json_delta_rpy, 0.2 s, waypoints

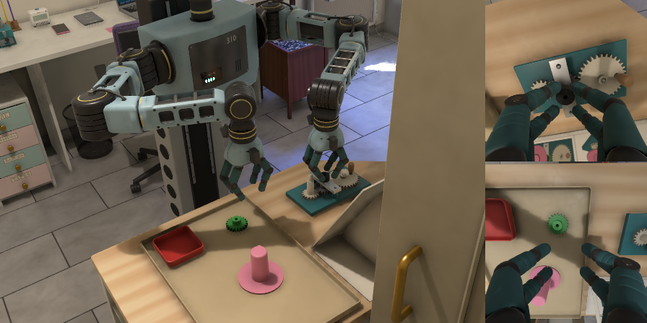R 466 -211 132, 1 -1 -100, 13 99 0, 39, tips 19 -27 131, 19 27 131, -19 27 131, -19 -27 131. L 497 17 74, 0 0 -100, 36 93 0, 13, tips 19 14 131, 19 -14 131, -19 -17 131, -19 17 131. Base. Camera 1233 -799 862, -66 50 -56, 64 77 -7

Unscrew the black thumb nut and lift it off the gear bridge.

{"right": {"position": {"x": 0.2, "y": 0.0, "z": -0.1}, "rotation": {"roll": -0.1, "pitch": 0.0, "yaw": 0.0}, "thumb": {"thumb_x": 0.0, "thumb_y": 0.1, "thumb_z": 0.0}, "index": {"index_x": 0.0, "index_y": -0.1, "index_z": 0.1}, "middle": {"middle_x": 0.0, "middle_y": -0.1, "middle_z": 0.1}, "ring": {"ring_x": 0.0, "ring_y": -0.1, "ring_z": -0.1}}, "left": {"position": {"x": 0.0, "y": 0.2, "z": -0.3}, "rotation": {"roll": 0.0, "pitch": 0.1, "yaw": -31.2}, "thumb": {"thumb_x": 0.0, "thumb_y": -0.3, "thumb_z": 0.0}, "middle": {"middle_x": 0.0, "middle_y": 1.4, "middle_z": 0.0}, "ring": {"ring_x": 0.0, "ring_y": -1.1, "ring_z": 0.1}}, "base": {"forward": 0.1, "left": 0.0, "turn_left": 0.0}}
